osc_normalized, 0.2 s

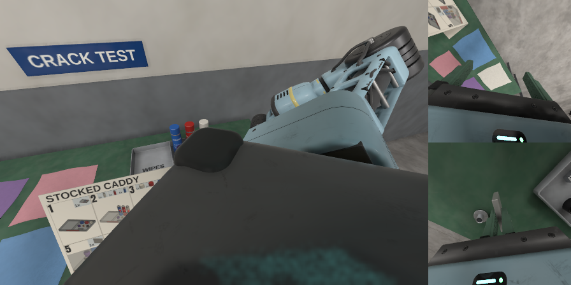R 120 -548 113, 0 0 -100, 100 9 0, 10. L 525 273 463, 0 0 -100, 0 100 0, 110. Base. Head -63 41. Camera 56 -75 646, 34 -67 -66, -89 -45 0

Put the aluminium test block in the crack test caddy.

[0.182, 0.032, 0.008, 0.000, -0.004, -0.225, 1.00, 0.000, 0.000, 0.000, 0.000, 0.000, 0.000, -1.00, 0.000, 0.000, 0.000, 0.000, 0.000]
